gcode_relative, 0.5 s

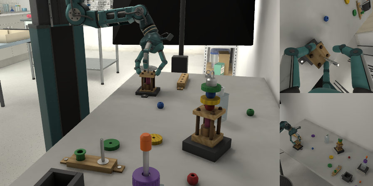R 399 121 101, 35 -54 -77, -51 -80 32, 59, tips 0 -42 152, 25 14 149, -37 21 152. Base. Camera 1193 -589 372, -72 61 -33, 65 76 -1

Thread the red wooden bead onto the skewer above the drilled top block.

G91 G1 X-0.3 Y-0.1 Z41.8 A0.0 B0.0 C0.0 S77.3
M100 (thumb) 0.0 -5.9 0.1
M100 (index) 14.6 8.6 2.3
M100 (middle) -5.8 3.5 0.1
